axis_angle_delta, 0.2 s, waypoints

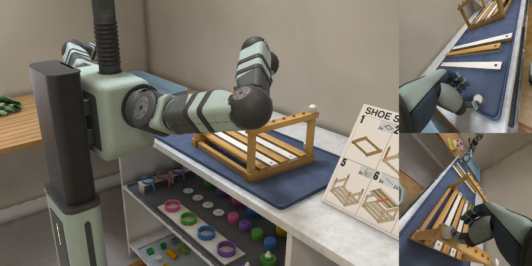R 382 -240 222, 14 -2 -99, 34 94 2, 29, tips 13 19 104, 18 61 105, 3 61 105, -11 61 102. L 380 549 64, -14 -21 -97, -82 57 0, 38, tips 13 -14 104, 18 -65 105, 3 -65 105, -10 -65 102. Base. Camera -428 -1072 634, 55 75 -38, 80 -60 -2

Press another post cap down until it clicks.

right position: 1.0 -2.0 0.0; rotation: 0.20 -0.98 0.00 0.9; gripper: 4.4; thumb: 0.0 -1.0 0.1; index: 0.0 0.6 0.0; middle: 0.0 0.5 -0.1; ring: 0.0 0.6 0.0
left position: -0.2 0.1 -0.6; rotation: 0.72 -0.37 0.58 5.2; gripper: 3.7; thumb: -0.1 0.1 0.0; index: 0.0 0.0 0.0; ring: 0.0 0.0 0.0
base: 0.0 0.0 0.0
